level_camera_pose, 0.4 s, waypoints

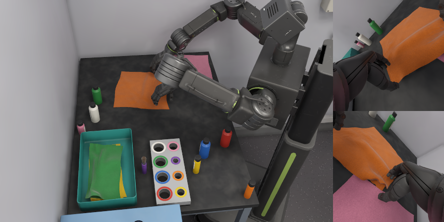R 4 1070 1259, 7 100 1, -99 7 -9, 51, tips 13 8 104, 17 72 105, 4 72 105, -10 72 102, -23 73 91. L 15 1069 1069, 6 100 1, 99 -6 10, 52, tips 13 -7 105, 18 -72 106, 3 -72 105, -11 -72 102, -23 -74 91. Base. Camera 1107, 2 73 68, 100 -3 0
R501768565507600501401507491051t500500500i500500500m500500500r500500500l500500500 L504767517506600501599494510052t500500500i500500500m500500500r500500500l500500500 B500500500

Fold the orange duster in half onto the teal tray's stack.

R482768563502600500400502503052 L480767522501600500600499497052i500501499l500501500
